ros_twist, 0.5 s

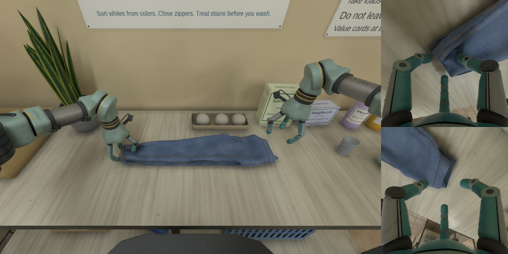R 589 -348 985, 0 14 -99, -3 -99 -14, 71, tips 0 -44 146, 38 22 147, -38 22 147. L 572 278 890, 0 -2 -100, 10 -99 2, 57, tips 0 37 147, 31 -18 147, -31 -18 147. Base. Head 0 42. Camera 111 0 1447, 74 0 -67, 0 -100 0

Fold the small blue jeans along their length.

right_twist: {linear: {x: 0.000, y: 0.000, z: 0.000}, angular: {x: 0.00, y: 0.00, z: 0.00}}
right_gripper: {position: 0.071}
right_thumb: {thumb_x: 0.000, thumb_y: 0.000, thumb_z: 0.000}
right_index: {index_x: 0.000, index_y: 0.000, index_z: 0.000}
right_middle: {middle_x: 0.000, middle_y: 0.000, middle_z: 0.000}
left_twist: {linear: {x: 0.000, y: 0.000, z: -0.024}, angular: {x: -0.01, y: 0.00, z: 0.00}}
left_gripper: {position: 0.057}
left_thumb: {thumb_x: 0.000, thumb_y: 0.000, thumb_z: 0.000}
left_index: {index_x: 0.000, index_y: 0.000, index_z: 0.000}
left_middle: {middle_x: 0.000, middle_y: 0.000, middle_z: 0.000}
cmd_vel: {linear: {x: 0.000, y: 0.000}, angular: {z: 0.000}}
head: {pan: 0.00, tilt: 0.00}
